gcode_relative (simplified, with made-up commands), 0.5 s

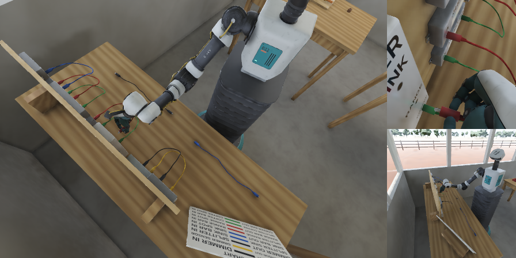R 559 -443 168, 46 20 -87, -27 -90 -35, 2, tips 18 34 106, 19 58 108, 6 44 63, -10 43 57, -22 41 51. Base. Camera 740 -80 1009, -38 -8 -92, -44 89 11

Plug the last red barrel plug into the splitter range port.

G91 G1 X29.3 Y-7.2 Z0.8 A0.0 B0.6 C-2.6 S0.0
